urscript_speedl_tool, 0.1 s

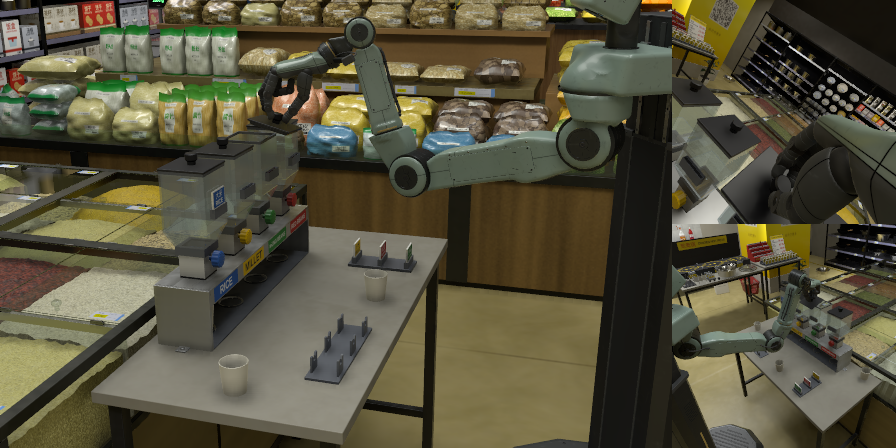R -135 362 1892, -31 95 -3, -95 -31 1, 15, tips 20 39 148, 31 73 150, 7 74 150, -13 52 67. Base. Camera 1512, 0 32 95, 100 1 0

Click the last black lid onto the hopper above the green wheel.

speedl(in_tool([-0.049, 0.113, 0.030, 0.47, -0.08, 0.05]), a=5)
rq_move(254)
set_thumb([0.000, 0.000, 0.000])
set_index([0.000, 0.000, 0.000])
set_middle([0.000, 0.000, 0.000])
set_ring([0.000, 0.000, 0.000])
set_base([0.000, 0.000, 0.00])
